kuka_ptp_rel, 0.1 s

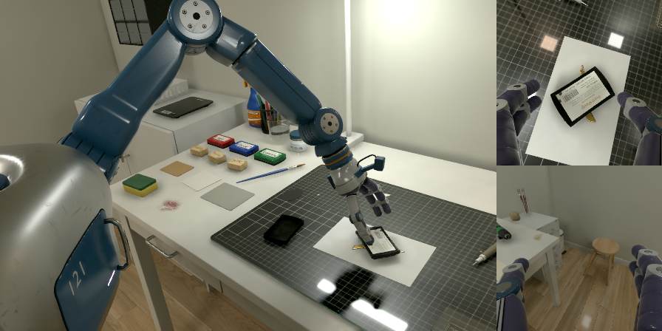R joints 156 54 132 5 62 34, 595 -407 189, 91 -32 -27, -30 -95 10, 126, tips 0 -75 146, 12 74 147, -12 74 147. L joints 140 30 100 9 -18 30, 618 311 63, 42 -27 -87, -47 -88 5, 99, tips 0 59 146, 12 -57 147, -12 -58 147. Torso joints 604. Camera 421 -389 579, -7 89 -45, 99 1 -12

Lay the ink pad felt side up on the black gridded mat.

L: PTP_REL {A1 -0.44, A2 1.56, A3 -1.09, A4 2.46, A5 -2.06, A6 -7.05}
L: GRIP(92.1)
L: SET_thumb({thumb_x 0.0, thumb_y -4.4, thumb_z -0.2})
L: SET_index({index_x 0.0, index_y 3.3, index_z -0.2})
L: SET_middle({middle_x 0.0, middle_y 4.8, middle_z 0.1})
